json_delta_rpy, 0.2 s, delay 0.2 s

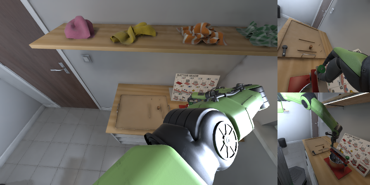R 121 -658 194, 0 1 -100, 98 21 0, 16, tips 16 26 124, 15 68 125, 6 45 69, -10 41 61. Base. Head -41 53. Camera 106 -49 875, 46 -40 -80, -65 -76 0

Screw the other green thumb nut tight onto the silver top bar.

{"arm": {"grip": 0.09, "thumb": {"thumb_x": -10.5, "thumb_y": 7.0, "thumb_z": 0.1}, "index": {"index_x": 9.2, "index_y": -7.5, "index_z": 0.1}}}
